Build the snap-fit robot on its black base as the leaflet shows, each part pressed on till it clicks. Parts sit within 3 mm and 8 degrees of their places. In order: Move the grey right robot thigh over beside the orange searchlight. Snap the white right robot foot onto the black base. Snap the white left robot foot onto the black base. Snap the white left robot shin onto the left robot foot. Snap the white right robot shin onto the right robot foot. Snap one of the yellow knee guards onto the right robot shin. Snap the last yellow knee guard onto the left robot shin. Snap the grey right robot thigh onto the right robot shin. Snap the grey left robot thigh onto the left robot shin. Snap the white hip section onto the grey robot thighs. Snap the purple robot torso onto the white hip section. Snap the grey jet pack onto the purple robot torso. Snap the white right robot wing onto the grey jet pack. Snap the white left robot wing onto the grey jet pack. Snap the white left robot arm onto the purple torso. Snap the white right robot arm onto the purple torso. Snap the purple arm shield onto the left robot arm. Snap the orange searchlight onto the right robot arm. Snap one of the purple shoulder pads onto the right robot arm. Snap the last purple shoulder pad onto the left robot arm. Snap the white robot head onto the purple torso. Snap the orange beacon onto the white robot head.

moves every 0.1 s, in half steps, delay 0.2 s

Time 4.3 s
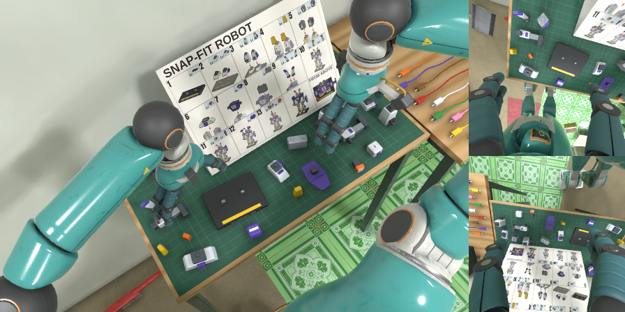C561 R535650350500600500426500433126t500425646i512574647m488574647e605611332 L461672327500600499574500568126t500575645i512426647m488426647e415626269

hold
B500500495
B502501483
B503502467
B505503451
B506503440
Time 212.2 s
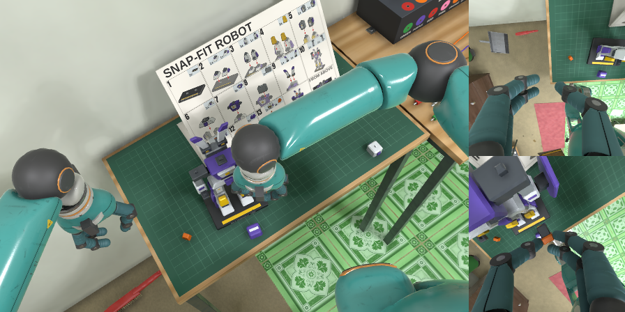C561 R489683328499599513600501501009t500486644i512517646m488508644e562627352 L427666307500600499591500542024t500521646i512481646m488480647e416610233

R410476468
R435496487
R462514504
R484516509 L500500500
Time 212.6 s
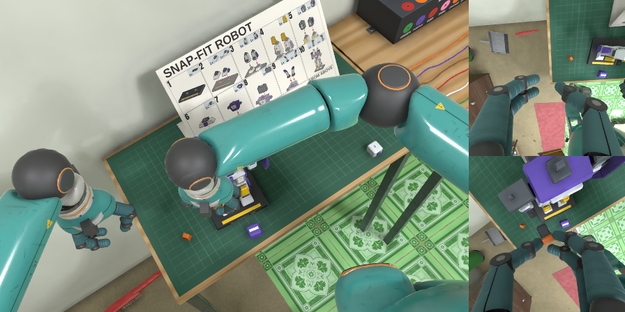C561 R468677320498599513600501503009t500486644i512517646m488508644e542622339 L427666307500600499591500542024t500521646i512481646m488480647e416610233

R496508504
hold
hold
hold
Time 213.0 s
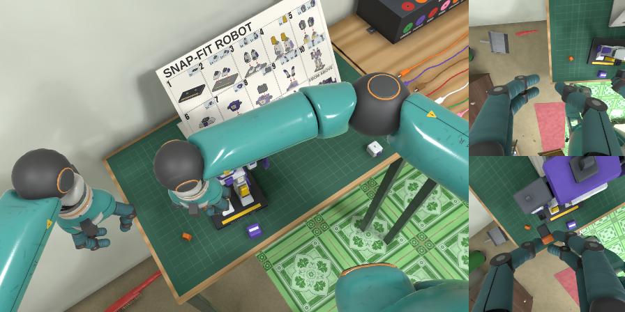C561 R465680321498599513600502503009t500486644i512517646m488508644e538623336 L427666307500600499591500542024t500521646i512481646m488480647e416610233

R498502510502498498500
R497506518504498494500
R495506518506500492500t500505499i500490497
R497506516506500492500
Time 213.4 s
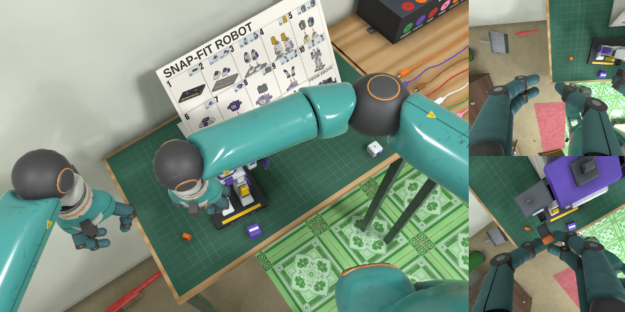C561 R465680323499599514600501504009t500486644i512517646m488508644e538623336 L427666307500600499591500542024t500521646i512481646m488480647e416610233

R496506510
R498508508502500498500
R498510504
R500512500
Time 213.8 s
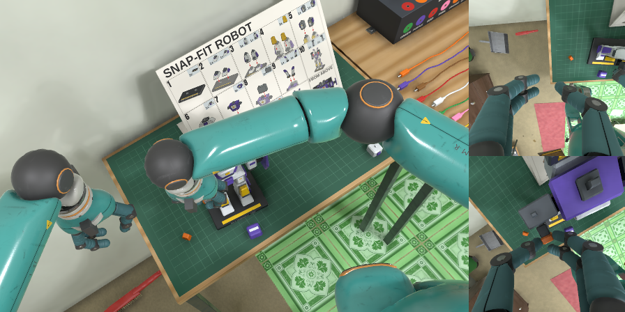C561 R464681326503599516600496504009t500485645i512516646m488508644e536623333 L426666307500600499591500542024t500521646i512481646m488480647e416610233

R500512500
R500512500
R500508500
hold
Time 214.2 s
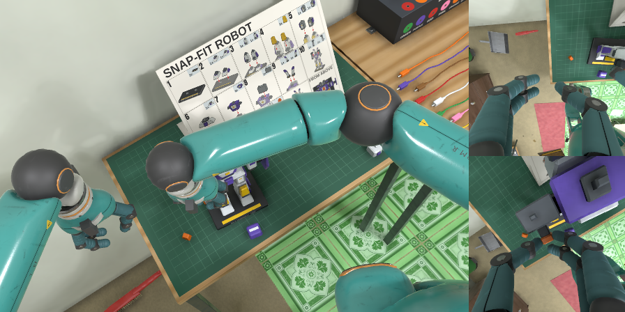C561 R464684326504598517600496503009t500485645i512516646m488508644e535624333 L426666307500600499591500542024t500521646i512481646m488480647e416610233

hold
hold
hold
Rt500503499i500495499
R500500502t500499500i500499500
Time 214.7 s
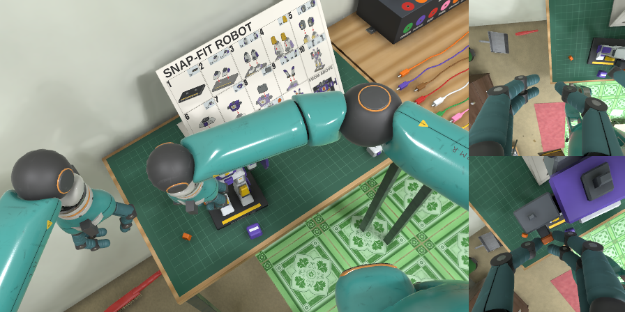C561 R464684326504598517600496504009t500486645i512516646m488508644e535624333 L427666307500600499591500542024t500521646i512481646m488480647e416610233

Rt500498500i500501500m500502500
Rt500497500i500503500m500503500
R500500500t500496500i500504500m500505500
R500496500
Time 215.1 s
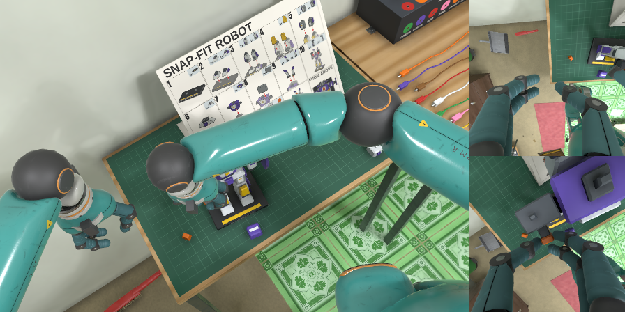C561 R464684326504598517600496504012t500484645i512517647m488508644e535624333 L427666307500600499591500542024t500521646i512481646m488480647e416610233

R500484498i500501500m500506501
R502476500502500500500t500498500m500507502
R508482510512498501500
R517492519520498505500m500505502
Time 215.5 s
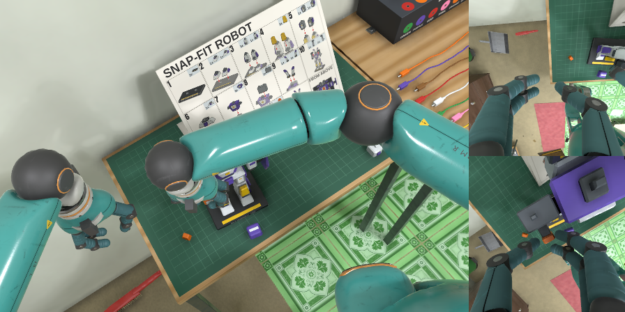C561 R464682326504598517600496503019t500480645i512520647m488514644e535624333 L427666307500600499591500542024t500521646i512481646m488480647e416610233

R519500521522500505500t500499501
R517506517520500505500m500502501
R510514510512500503500
R506520502m500501500
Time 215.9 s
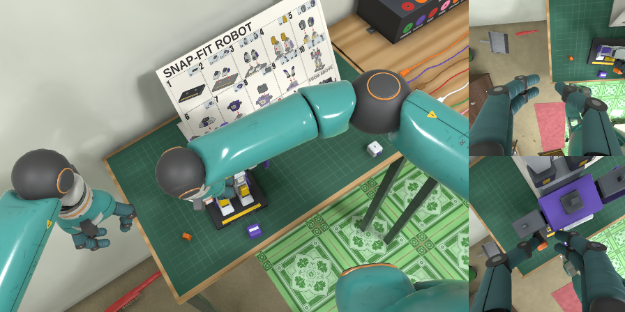C561 R467680330501595531600498504024t500479645i512520647m488519646e538621336 L427666307500600499591500542024t500521646i512481646m488480647e416610233

R506524502
R508524504500500496500t500503499
R508524506t500504499
Rt500505499
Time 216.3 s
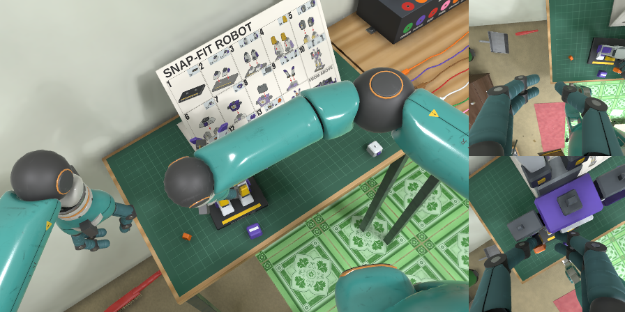C561 R468682330498594534600501504028t500475646i512520647m488520646e539621337 L426666307500600500591500542024t500521646i512481646m488480647e416610233

Rt500506499
hold
Rt500507500
hold
Rt500507500
R508516506500502492500t500508500
R508512506500504490500
